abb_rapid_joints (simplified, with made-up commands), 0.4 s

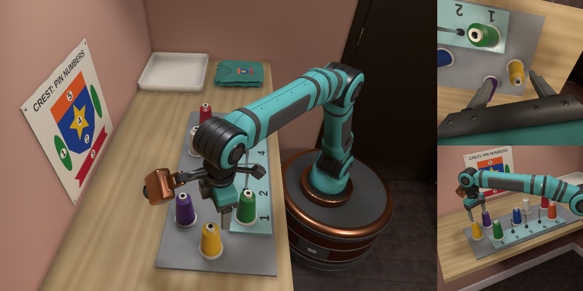R joints -28 21 62 0 97 28, 763 372 164, 0 0 -100, 0 100 0, 78. Camera 900 783 787, -23 -69 -69, -95 31 0
MoveAbsJ [-28.0,20.7,62.3,-0.1,97.0,27.9], v10, fine, tool0;
g_MoveTo 78.1;

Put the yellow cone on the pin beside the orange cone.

MoveAbsJ [-27.8,24.2,57.8,-0.1,97.9,27.8], v80, fine, tool0;
